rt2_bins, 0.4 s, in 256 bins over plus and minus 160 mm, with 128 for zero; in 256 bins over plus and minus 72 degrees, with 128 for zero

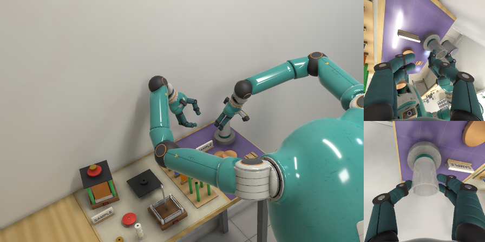R 566 -13 97, 42 13 -90, -30 95 0, 48, tips 0 -32 146, 12 32 147, -12 33 147. L 582 122 177, -15 -51 -85, 43 -80 41, 38, tips 0 28 146, 12 -27 146, -12 -27 147. Base. Camera -524 705 1161, 71 -34 -62, -50 -86 -11

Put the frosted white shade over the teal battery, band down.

0 118 130 145 128 128 128 123 128 119 128 128 135 128 128 135 128 128 128 128 128 128 128 179 128 128 128 128 128 128 128 128 128 128 128 128
